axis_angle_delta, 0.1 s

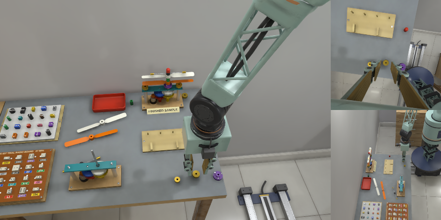R 265 -604 60, 0 0 -100, -86 50 -1, 40. Base. Camera 600 -331 879, -37 -51 -78, -81 58 1

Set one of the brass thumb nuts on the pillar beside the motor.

position: 0.0 0.0 -0.7
base: 0.0 0.0 0.0
